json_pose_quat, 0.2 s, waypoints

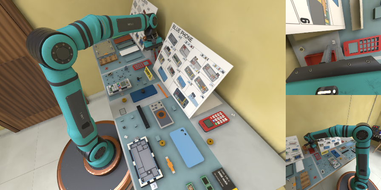R 473 509 43, 10 -23 -97, -92 -40 0, 15. Camera 496 -282 646, -13 62 -77, 99 2 -15
{"arm": {"position": [0.473, 0.509, 0.043], "rotation": [0.071, 0.830, -0.542, 0.107], "gripper": 0.015}}

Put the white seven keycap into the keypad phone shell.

{"arm": {"position": [0.473, 0.509, 0.035], "rotation": [0.072, 0.830, -0.542, 0.109]}}
